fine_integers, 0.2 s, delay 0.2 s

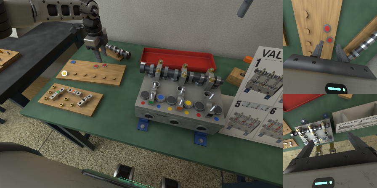R 468 -178 350, 0 0 -100, 0 -100 0, 110. L 567 336 69, 0 0 -100, 100 0 0, 42. Base. Head 14 53. Camera 112 19 462, 58 15 -80, 25 -97 0
46831,-17793,34979,31415,8,12,11000,56656,33566,6914,22251,22171,81,4162,0,0,0,2524,9314

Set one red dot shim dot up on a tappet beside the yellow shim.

46821,-17810,34970,31417,6,7,11000,56648,33425,5451,22236,22175,106,4162,-6,0,3,2522,9307
